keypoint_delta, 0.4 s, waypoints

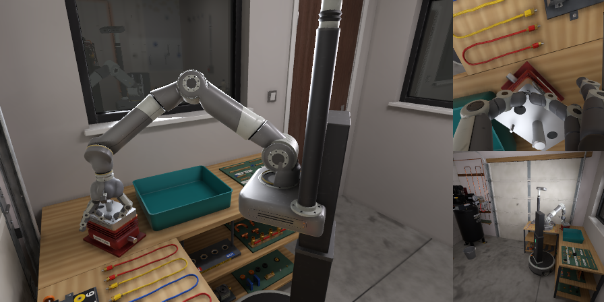R -441 599 846, 0 100 0, -97 0 -24, 5, tips 0 -16 158, 30 100 174, 0 12 160, -30 100 174. Base. Camera 753, 0 35 94, 100 0 0

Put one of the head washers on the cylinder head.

R500508500504500501496500499t500498500i500500499m500503500r500500500 B500500500
